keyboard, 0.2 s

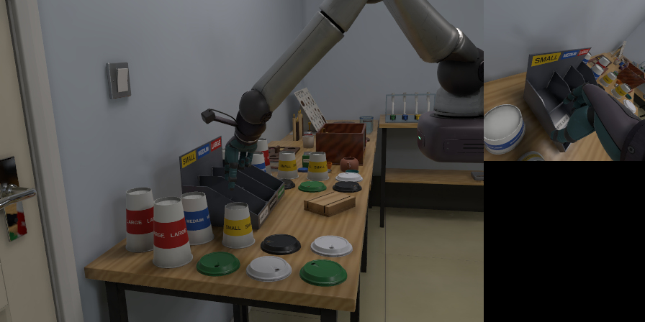R -46 298 1087, -20 98 1, -15 -4 99, 43, tips 15 6 126, 15 83 127, 6 43 74, -10 40 66, -21 39 59. Base. Camera 427, -1 22 97, 100 5 0

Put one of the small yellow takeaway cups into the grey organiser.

> d6 f4 s37 q6 l4 z9 thumb 0 -19 -1 index -1 23 0 middle 0 0 3 ring 0 0 3 little 0 0 2
